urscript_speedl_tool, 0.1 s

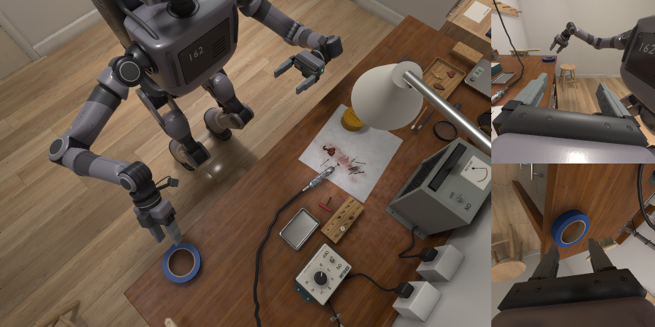R -208 818 122, 28 75 -60, 87 -46 -17, 56. L 148 754 622, -76 7 -64, -63 14 76, 94. Camera 913, 1 92 39, 100 -1 0

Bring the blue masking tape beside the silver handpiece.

speedl(in_tool([-0.057, -0.037, 0.075, 0.39, -0.06, -1.11]), a=5) # right
rq_move(103) # right
speedl(in_tool([0.000, 0.000, 0.000, 0.00, 0.00, 0.00]), a=5) # left
rq_move(0) # left
